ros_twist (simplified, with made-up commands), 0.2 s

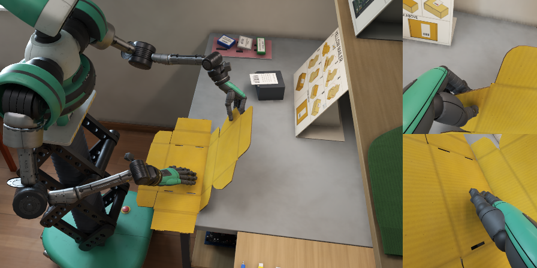R 383 -115 787, 3 2 -100, 68 73 4, 30, tips 55 104 74, 27 143 97, 2 153 102, -17 143 100, -39 120 88. L 588 120 952, -2 -68 -74, -89 -33 32, 1, tips 14 -36 124, 21 -51 125, 4 -52 124, -12 -52 121, -28 -60 109. Base. Camera 646 -1051 2000, -11 71 -70, 99 14 -1

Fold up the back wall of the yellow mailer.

right_twist: {linear: {x: 0.000, y: 0.000, z: 0.000}, angular: {x: 0.00, y: 0.00, z: 0.00}}
right_gripper: {position: 0.015}
right_thumb: {thumb_x: 0.000, thumb_y: 0.000, thumb_z: 0.000}
right_index: {index_x: 0.000, index_y: 0.000, index_z: 0.000}
right_middle: {middle_x: 0.005, middle_y: -0.001, middle_z: 0.001}
right_ring: {ring_x: 0.000, ring_y: 0.000, ring_z: 0.000}
right_little: {little_x: 0.000, little_y: 0.000, little_z: 0.000}
left_twist: {linear: {x: 0.005, y: -0.001, z: -0.005}, angular: {x: -0.01, y: 0.02, z: 0.02}}
left_gripper: {position: 0.000}
left_thumb: {thumb_x: -0.004, thumb_y: 0.016, thumb_z: 0.005}
left_index: {index_x: 0.001, index_y: -0.010, index_z: 0.004}
left_middle: {middle_x: 0.000, middle_y: 0.000, middle_z: 0.000}
left_ring: {ring_x: 0.001, ring_y: -0.011, ring_z: 0.002}
left_little: {little_x: 0.000, little_y: 0.000, little_z: 0.000}
cmd_vel: {linear: {x: 0.000, y: 0.000}, angular: {z: 0.00}}
